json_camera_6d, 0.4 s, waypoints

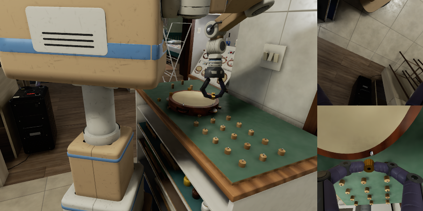R 255 -31 899, 0 98 21, 98 -4 18, 11, tips 0 -16 130, 0 12 131. L -476 -110 937, -3 92 40, -62 30 -73, 126, tips 0 101 126, 0 -101 129. Base. Camera 1290, 3 -92 -40
{"right": {"position": [0.255, -0.031, 0.899], "rotation": [-0.182, -0.201, 0.962, 0.983, -0.041, 0.178], "gripper": 0.011, "thumb": [0.000, -0.016, 0.130], "index": [0.000, 0.012, 0.131]}, "left": {"position": [-0.476, -0.110, 0.937], "rotation": [0.786, 0.264, -0.559, -0.618, 0.298, -0.728], "gripper": 0.126, "thumb": [0.000, 0.101, 0.126], "index": [0.000, -0.101, 0.129]}, "base": [0.000, 0.000, 0.000]}

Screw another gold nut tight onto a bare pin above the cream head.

{"right": {"position": [0.259, -0.014, 0.908], "rotation": [-0.182, -0.201, 0.963, 0.983, -0.041, 0.178], "gripper": 0.000, "thumb": [0.000, -0.009, 0.126], "index": [0.000, 0.000, 0.124]}, "left": {"position": [-0.476, -0.110, 0.937], "rotation": [0.786, 0.264, -0.559, -0.617, 0.297, -0.728], "gripper": 0.126, "thumb": [0.000, 0.102, 0.126], "index": [0.000, -0.101, 0.129]}, "base": [0.000, 0.000, 0.000]}
